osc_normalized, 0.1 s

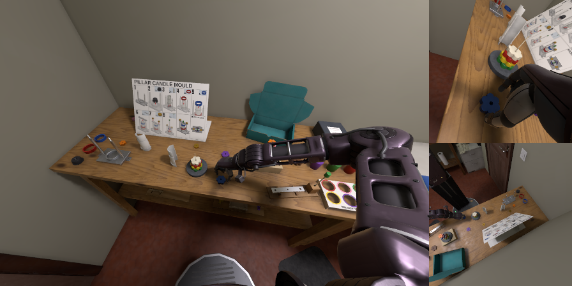R 442 -71 45, -10 8 -99, 67 75 0, 28, tips 12 11 105, 13 67 106, 5 37 62, -9 34 56, -18 33 50. Base. Camera 131 -10 576, 69 -6 -72, -9 -100 0

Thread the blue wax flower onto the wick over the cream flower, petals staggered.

[0.009, 0.005, -0.049, -0.007, -0.005, 0.008, 0.30, 0.000, 0.000, 0.000, 0.000, 0.000, 0.000, 0.000, 0.000, 0.000, 0.000, 0.000, 0.000, 0.000, 0.000, 0.000, 0.000, 0.000, 0.000]
